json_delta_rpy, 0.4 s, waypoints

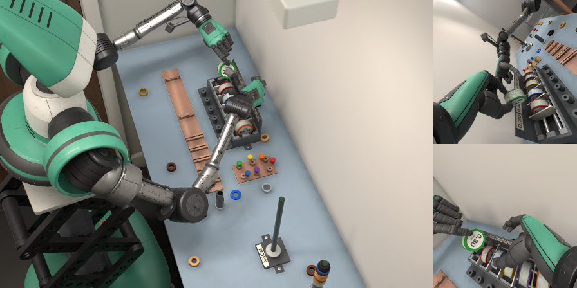R 612 37 137, 1 76 -64, 100 -1 0, 74, tips 15 2 124, 24 91 125, 6 91 125, -10 40 66, -21 39 60. L 602 134 171, 33 -44 -84, 12 90 -42, 10, tips 15 -28 124, 16 -63 125, 7 -45 63, -10 -43 56, -22 -42 51. Base. Camera -47 -1054 1540, 27 53 -80, 89 -46 0

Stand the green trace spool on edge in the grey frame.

{"right": {"position": {"x": -4.4, "y": -7.6, "z": 4.6}, "thumb": {"thumb_x": 0.0, "thumb_y": -0.5, "thumb_z": 0.1}, "index": {"index_x": 0.0, "index_y": -0.1, "index_z": 0.0}, "middle": {"middle_x": -0.1, "middle_y": -0.2, "middle_z": 0.0}, "ring": {"ring_x": -0.1, "ring_y": 0.2, "ring_z": -0.7}, "little": {"little_x": 0.3, "little_y": -0.1, "little_z": 0.0}}, "left": {"position": {"x": -3.4, "y": 13.7, "z": -15.7}, "rotation": {"roll": 16.5, "pitch": -3.2, "yaw": -1.9}, "grip": 0.00, "thumb": {"thumb_x": 0.8, "thumb_y": -10.5, "thumb_z": -2.8}, "index": {"index_x": 1.6, "index_y": 10.1, "index_z": -2.9}, "middle": {"middle_x": 0.0, "middle_y": 0.4, "middle_z": 0.3}, "ring": {"ring_x": -0.1, "ring_y": -0.3, "ring_z": -0.2}, "little": {"little_x": 0.4, "little_y": 0.0, "little_z": 0.0}}, "base": {"forward": 0.0, "left": -0.1, "turn_left": 0.0}}
